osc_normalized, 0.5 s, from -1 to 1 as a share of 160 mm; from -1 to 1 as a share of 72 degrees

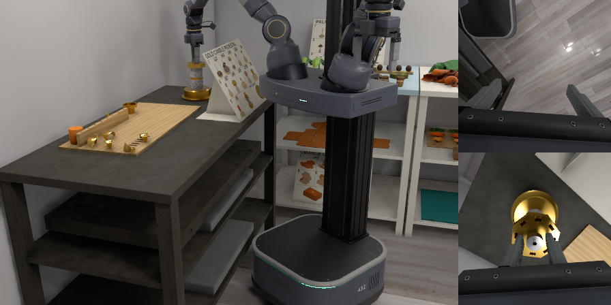R 146 -650 179, 0 0 -100, 27 96 0, 36. L 311 439 328, 0 0 -100, 9 100 0, 110. Base. Camera 1411 1241 581, -57 -74 -35, -79 61 -3

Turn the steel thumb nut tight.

[0.000, 0.003, -0.004, 0.000, 0.001, -0.133, 1.00, 0.000, 0.000, 0.000, 0.000, 0.000, 0.000, -1.00, 0.000, 0.000, 0.000]
